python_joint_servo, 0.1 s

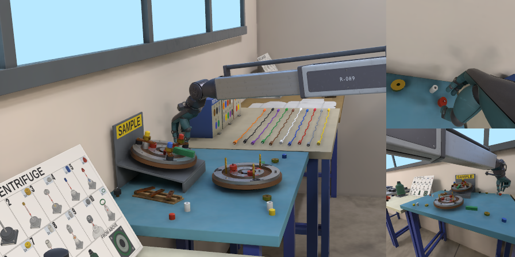R joints 28 83 321 -5 -46 10, 849 -428 899, 0 1 -100, 82 -58 0, 32, tips 15 24 122, 24 71 123, 6 72 123, -9 32 79, -18 32 71. Torso joints 700. Base. Camera 249 1480 1369, 27 -94 -21, -96 -27 -4
arm.servo_j([0.494, 1.444, 0.321, -0.094, -0.807, 0.167])
arm.gripper.move(0.032)
arm.move_thumb(0.015, 0.024, 0.122)
arm.move_index(0.024, 0.071, 0.123)
arm.move_middle(0.006, 0.072, 0.123)
arm.move_ring(-0.009, 0.032, 0.079)
arm.move_little(-0.018, 0.032, 0.071)
torso.move(0.700)
base.move(0.000, 0.000, 0.000)

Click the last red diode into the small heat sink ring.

arm.servo_j([0.494, 1.442, 0.321, -0.094, -0.805, 0.167])
arm.gripper.move(0.033)
arm.move_thumb(0.015, 0.023, 0.122)
arm.move_ring(-0.009, 0.031, 0.078)
arm.move_little(-0.018, 0.033, 0.070)
